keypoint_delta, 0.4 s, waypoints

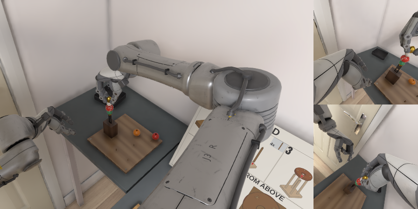R -103 554 625, 1 100 1, -88 0 48, 7, tips 17 40 134, 25 62 135, 6 64 134, -11 47 60. L -229 647 574, 61 74 27, 40 0 -92, 15, tips 15 -29 135, 17 -72 135, 7 -47 80, -11 -44 71. Base. Camera 737, 7 67 74, 99 -10 0

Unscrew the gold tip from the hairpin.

R501500502495500513503500483t500505498i500497499m500498499r500499500 L500501500t500500500i500500500m500500501r500500500 B500500500
